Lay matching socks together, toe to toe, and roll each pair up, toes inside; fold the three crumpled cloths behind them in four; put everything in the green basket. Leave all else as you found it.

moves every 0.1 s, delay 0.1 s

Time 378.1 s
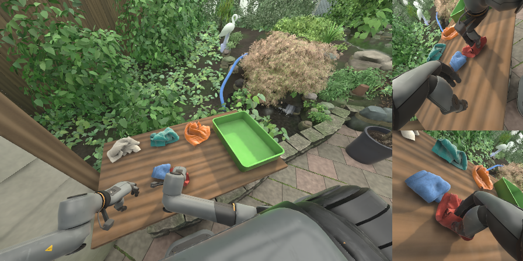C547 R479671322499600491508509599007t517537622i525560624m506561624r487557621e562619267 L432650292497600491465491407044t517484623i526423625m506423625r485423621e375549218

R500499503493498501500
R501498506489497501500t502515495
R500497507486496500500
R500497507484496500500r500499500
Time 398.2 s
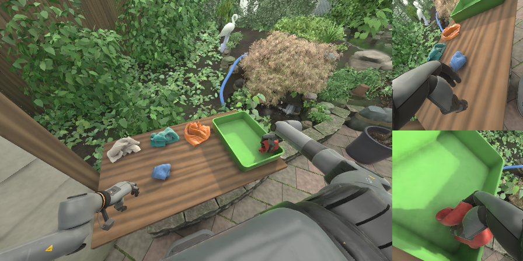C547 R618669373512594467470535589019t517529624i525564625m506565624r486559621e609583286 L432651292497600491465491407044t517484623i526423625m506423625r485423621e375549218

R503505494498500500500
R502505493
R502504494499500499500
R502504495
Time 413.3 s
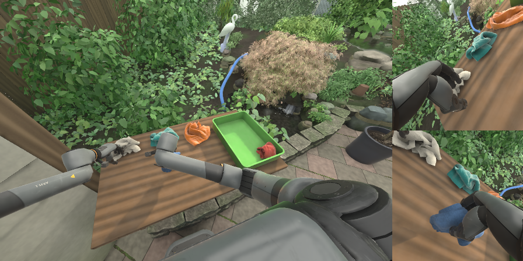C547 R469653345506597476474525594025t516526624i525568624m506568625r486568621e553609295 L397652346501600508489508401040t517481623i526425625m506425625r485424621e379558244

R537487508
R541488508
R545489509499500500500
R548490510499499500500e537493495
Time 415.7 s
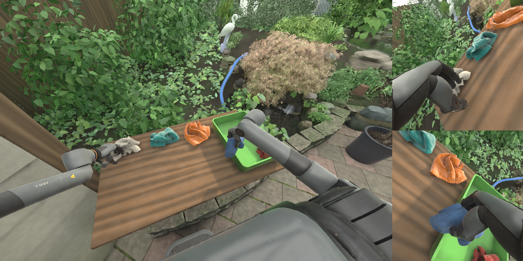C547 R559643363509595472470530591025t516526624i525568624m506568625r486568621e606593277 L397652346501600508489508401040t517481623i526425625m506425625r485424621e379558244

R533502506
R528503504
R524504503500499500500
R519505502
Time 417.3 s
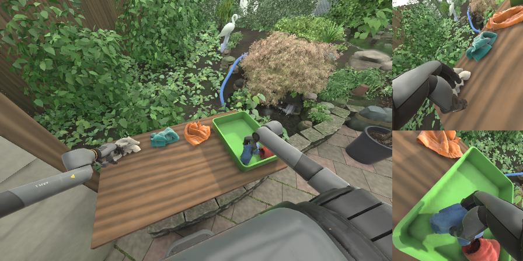C547 R585662364510595470468532589025t516526624i525568624m506568625r486568621e609592271 L397652346501600508489508401040t517481623i526425625m506425625r485424621e379558244

R501513497499500499500
R502511497499500499500
R501510497499500499500
R502509496498500499500
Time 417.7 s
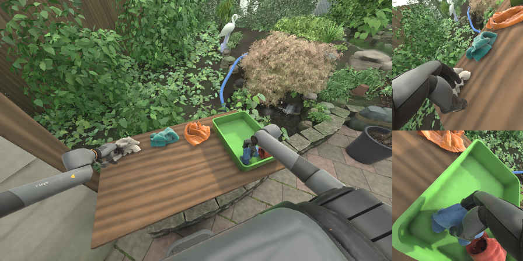C547 R586667363511594468469534589025t516526624i525568624m506568625r486568621e608594272 L397652346501600508489508401040t517481623i526425625m506425625r485424621e379558244

R502508494498500500500
R502506493498500500500
R502506492497500499500
R503506493497500499500
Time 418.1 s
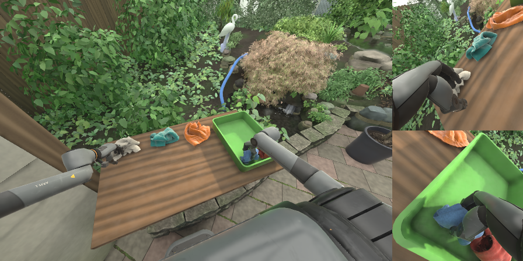C547 R587671360512593465469537588025t516526624i525568624m506568625r486568621e607594271 L397652346501600508489508401040t517481623i526425625m506425625r485424621e379558244

R503505494498500499500
R502504494498500499500
R502503495
hold
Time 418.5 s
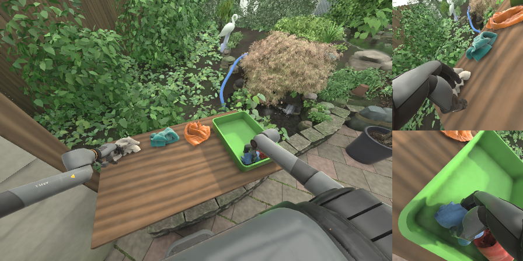C547 R588673357513592462470540586025t516526624i525568624m506568625r486568621e607595271 L397652346501600508489508401040t517481623i526425625m506425625r485424621e379558244

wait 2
Rt500499499
hold
R500501500t500499500i500501500m500501500r500501500
hold
Rt500497500i500504500m500504499r500504500
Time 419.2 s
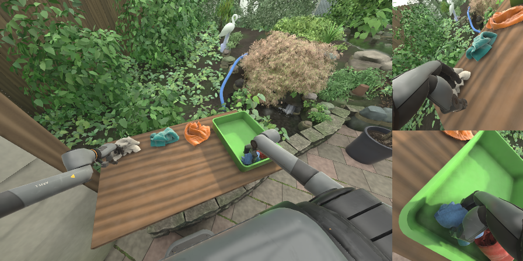C547 R588673357513592462470540586027t516525623i525568624m506568625r485569621e607595271 L397652346501600508489508401040t517481623i526425625m506425625r485424621e379558244

R499500501m500504500
R499500501502500501500i500502500m500503500
R499499502503500501500t500495500i500505500m500504500r500504500
R499499503504500501500t500497500
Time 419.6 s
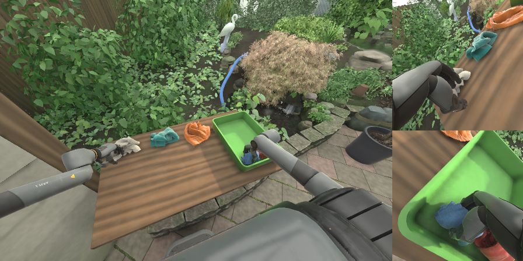C547 R588673357513592464469538587033t516522623i526571624m506572625r485572621e607595270 L397652346501600508489508401040t517481623i526425625m506425625r485424621e379558244

R499499504505500502500t500494500i501507500m500506500r499506500
R498499504505500502500t500497500i500502500m500503500r500502500
R498499504504500501500t501493500i501506500m500506500r499506500
R499499503504500501500t501497500i500502500m500502500r500502500
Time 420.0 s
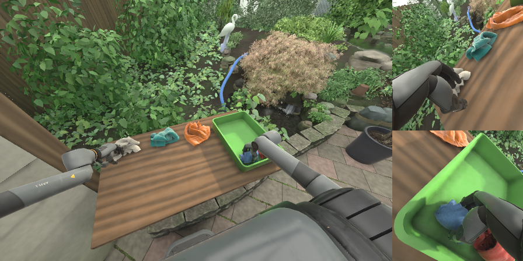C547 R587673359511595470469532589043t516517623i526577624m506577625r485577621e608595268 L397652346501600508489508401040t517481623i526425625m506425625r485424621e379558244

R499499503t500494500i501506500m500506500r499506500
R499500503502500501500t500498500i500502500m500502500r500502500
R499500503t500494500i501506500m500506500r499506500
R499500502t500498500i500502500m500502500r500502500
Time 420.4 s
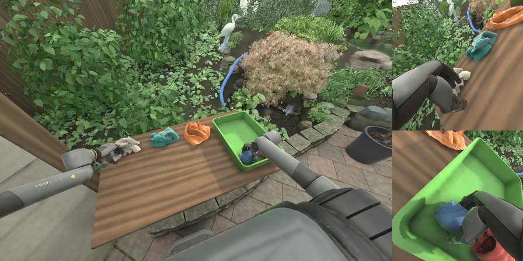C547 R587673361509596474468528591053t517512623i527582624m506582625r484582621e607596268 L397652346501600508489508401040t517481623i526425625m506425625r485424621e379558244

R499499503501500501500t500493500i501506500m500506500r499506500
R499499502t500498500i500502500m500502500r500502500
R499500501501500500500t500493500i501506500m500507500r499506500
R499499501501500500500t500498500i500502500m500502500r500502500
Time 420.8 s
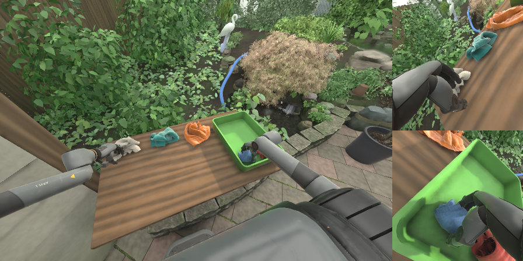C547 R586673362509596475468527591063t517507623i527586625m506586625r484587621e607596268 L397652346501600508489508401040t517481623i526425625m506425625r485424621e379558244

R500497500501500500500t500495500i500505500m500505500r500505500
R501494500t500498500i500502500m500502500r500502500
R501489499501500500500t500497500i500503500m500503500r500503500
R500486499t500498500i500502500m500502500r500502500
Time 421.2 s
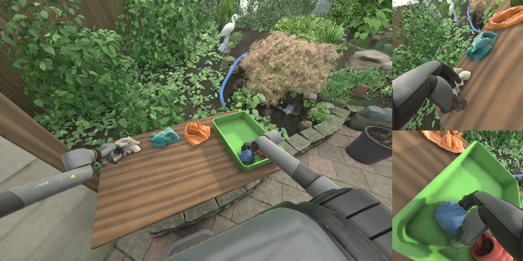C547 R586671362509597476468526591072t517503624i528591625m506591625r483591621e607596267 L397652346501600508489508401040t517481623i526425625m506425625r485424621e379558244

R499485499t500498500
R500484500501500501500
R500482500
R500481500502500501500
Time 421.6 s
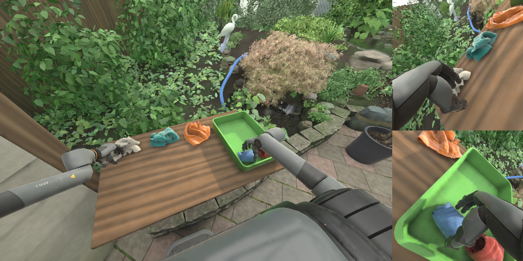C547 R586664362508597478468524592075t516501623i528592625m506593625r483593621e610594266 L397652346501600508489508401040t517481623i526425625m506425625r485424621e379558244

R500480500503500501500
R500479500503500501500
R500480501503500501500
R498482501503500501500t500501500i500499500r500498500
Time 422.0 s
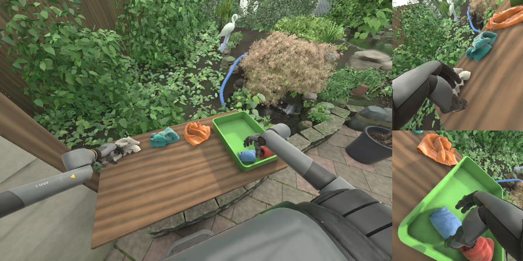C547 R586655362507598482468519593075t516501623i528592625m506593625r483593621e612591263 L397652346501600508489508401040t517481623i526425625m506425625r485424621e379558244

R492484501503500501500t500506501i500496501m500498500
R484485500503499502500t500503500i500497500m500497500r500498500
R472486498504498502500t500503500m500499500r500498500
R462487497504497501500t500506500i500497500m500498500r500496500
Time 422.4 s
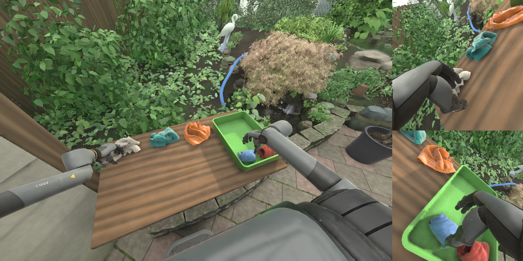C547 R581648362505599487466514593069t517504624i527589625m506591625r483591621e613590261 L397652346501600508489508401040t517481623i526425625m506425625r485424621e379558244

R455489496504497501500t500502500m500496500
R452491496504497502500t500503500m500498500r500496500
R454494496503496502500i500498500m500498500
R456496496503496502500t500503500i500496500m500495500r500496500
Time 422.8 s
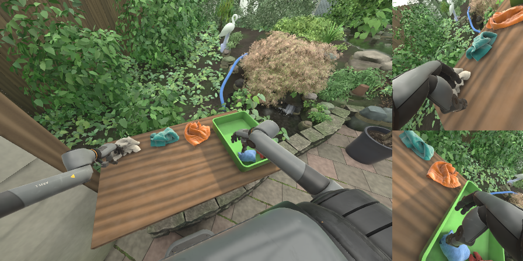C547 R561644361503600493462508592063t517508624i527587625m506588625r484587621e610594262 L397652346501600508489508401040t517481623i526425625m506425625r485424621e379558244

R458500495503496502500t500503500
R460504495503496502500t500504500i500496500m500495500r500495500
R461507495503496501500i500496500m500496500
R462509494502496501500t500504500i500496500m500495500r500495500
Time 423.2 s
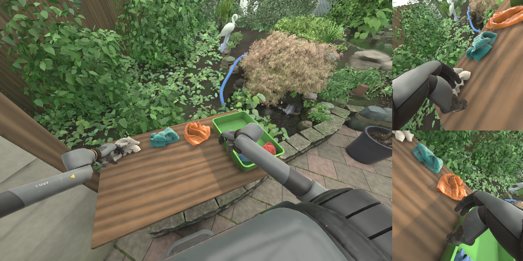C547 R543644360501600498456503590055t517511624i527583625m506583625r484582621e605599265 L397652346501600508489508401040t517481623i526425625m506425625r485424621e379558244

R468509495502496501500i500496500m500495500
R476507497501497502500t500504500i500497500
R486504498501498501500t500503500i500497500m500499500
Rt500501500i500499500r500499500
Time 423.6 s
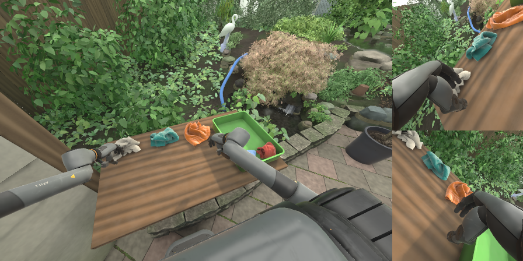C547 R530648358500600500452500587047t517515624i526578625m506578625r485578621e599604267 L397652346501600508489508401040t517481623i526425625m506425625r485424621e380558244

Rt500503500i500497500m500499500
Rt500501500i500500499m500499500
hold
Rt500499500i500501500
R500502500m500501500 L500503500
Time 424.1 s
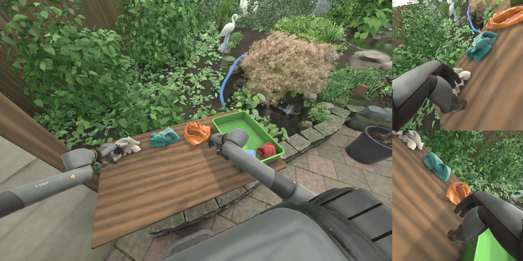C547 R530648358500600501451500587043t517517624i526577624m506577625r485578621e598604267 L397652346501600508489508401040t517481623i526425625m506425625r485424621e379558244

R500509500e502507501 L500509500e500509500
R500518500e502516501 L500517500e500517500
R500524500e500522500 L500524499e500523500
R500524500e499522499 L500525500e501524500
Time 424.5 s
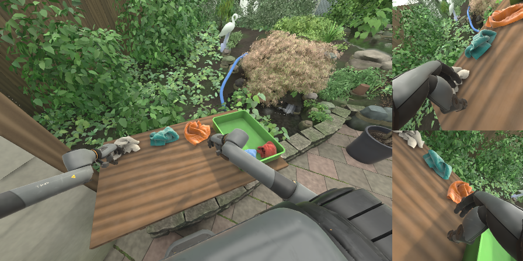C547 R530649358500600500451500587045t517516624i526577625m506578625r485578621e599604267 L397653346501600508489508401040t517481623i526425625m506425625r485424621e379559244

R500522500e500521500 L500522500e500522500
R500519500e500520501 L500519500e500520500
R501515500e501519501 L500515500e499516500
R501507500e501512501 L500508500e499508500
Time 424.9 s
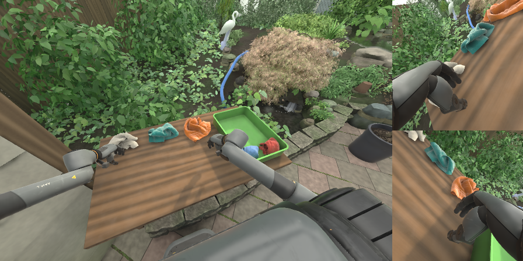C547 R530649358500600500451500587045t517516624i526577625m506578625r485578621e599604267 L397653346501600508489508401040t517481623i526425625m506425625r485424621e380559244

Le499502498
hold
hold
hold
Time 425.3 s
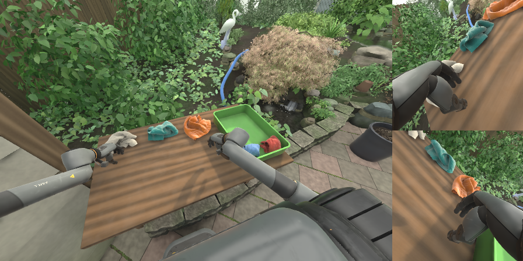C547 R530647358500600500451500587045t517516624i526577625m506578625r485578621e599604267 L397652346501600508489508401040t517481623i526425625m506425625r485424621e379558244

L502497505500498500500i500501500r500501500
L504494511500497501500t500498500i500502500m500502500r500502500
L505492517500497501500t500495500i500503500r500502500
L506492519499496500500t500498500m500502500r500502500e506494518
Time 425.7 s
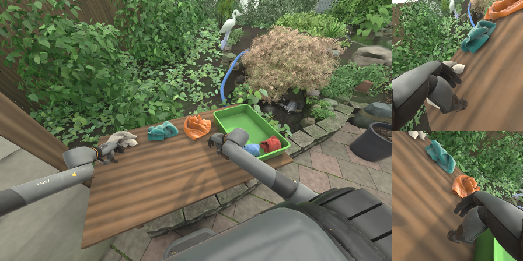C547 R530647358500600501451500587045t517516624i526577625m506578625r485578621e599604267 L398650348501600508492508401039t517481623i526426625m506425625r485425621e380558245

L506493520499496500500t500497500i500502500r500502500
L505494521499497500500t500501500i500501500m500501500
L504498521499498501500t499500500i500499500
L504499521500498501500t500501500i500499500
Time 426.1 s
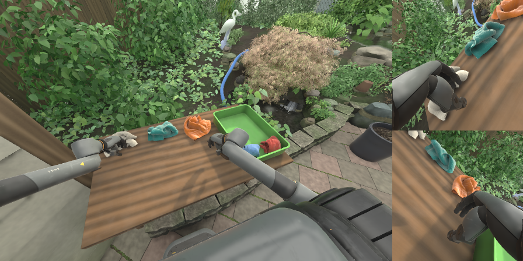C547 R530648358500600500451500587045t517516624i526577625m506578625r485578621e599604267 L400648357500600507497507400034t517478624i526429625m506427625r485427621e383556253

L503502522500498500500
L502503523499498500500
L502503524499498500500
L503503524499498500500t500499500
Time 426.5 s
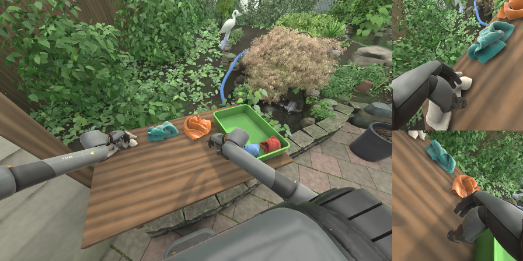C547 R530648358500600501451500587045t517516624i526577625m506578625r485578621e599604267 L401649366500600506500506400035t517479624i526428625m506428625r485428621e388557262

L503503522
L502502520500499500500
L501502516500498500500
L500502513e514499514
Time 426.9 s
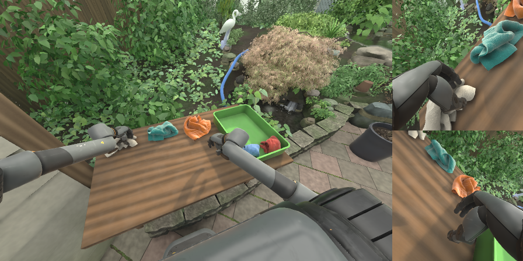C547 R530648358500600500451500587045t517516624i526577625m506578625r485578621e599604267 L402650376500600505502505400034t517478624i526428625m506428625r485428621e396558272

L500501507e509498511
L500499503e503499503
Li500501500e500501500
hold
